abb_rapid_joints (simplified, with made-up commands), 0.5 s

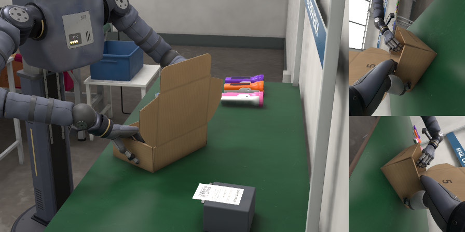R joints 48 58 -73 104 91 -28 -73, 518 -163 786, 51 12 -85, -3 99 12, 7, tips 12 42 123, 21 64 125, 4 64 125, -12 63 122, -28 64 110. L joints 27 36 -37 100 74 -54 -79, 536 97 797, 52 -19 -83, 14 98 -14, 18, tips 14 -41 123, 21 -75 125, 3 -73 125, -13 -71 121, -28 -73 110. Torso joints 649. Base. Camera 1456 -1183 1478, -57 73 -37, 79 61 -1
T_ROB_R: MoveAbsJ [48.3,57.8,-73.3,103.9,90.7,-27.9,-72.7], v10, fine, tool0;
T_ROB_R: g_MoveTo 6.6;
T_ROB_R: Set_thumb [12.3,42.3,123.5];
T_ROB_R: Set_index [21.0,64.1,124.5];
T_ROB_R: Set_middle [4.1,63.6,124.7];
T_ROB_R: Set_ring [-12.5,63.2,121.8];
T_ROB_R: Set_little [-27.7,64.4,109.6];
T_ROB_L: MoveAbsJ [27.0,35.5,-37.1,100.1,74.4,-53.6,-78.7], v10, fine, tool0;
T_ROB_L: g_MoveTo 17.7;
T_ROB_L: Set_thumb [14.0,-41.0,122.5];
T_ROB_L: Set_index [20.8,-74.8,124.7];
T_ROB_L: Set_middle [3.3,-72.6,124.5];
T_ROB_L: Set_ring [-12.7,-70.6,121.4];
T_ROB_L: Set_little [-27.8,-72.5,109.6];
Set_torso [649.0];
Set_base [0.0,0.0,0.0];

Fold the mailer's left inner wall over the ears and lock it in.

T_ROB_R: MoveAbsJ [47.8,57.6,-73.6,104.5,88.5,-25.9,-71.2], v10, fine, tool0;
T_ROB_R: g_MoveTo 26.2;
T_ROB_R: Set_thumb [12.8,27.1,123.8];
T_ROB_R: Set_index [21.1,75.1,124.5];
T_ROB_R: Set_middle [4.1,73.2,124.9];
T_ROB_R: Set_ring [-12.5,72.8,122.0];
T_ROB_R: Set_little [-27.7,74.1,109.6];
T_ROB_L: MoveAbsJ [27.2,35.5,-37.3,99.5,74.5,-54.0,-78.9], v10, fine, tool0;
T_ROB_L: g_MoveTo 2.6;
T_ROB_L: Set_thumb [20.0,-65.0,111.5];
T_ROB_L: Set_index [20.7,-62.2,122.3];
T_ROB_L: Set_middle [3.8,-65.3,122.6];
T_ROB_L: Set_ring [-12.6,-69.3,121.2];
T_ROB_L: Set_little [-27.6,-73.0,109.6];
Set_torso [648.1];
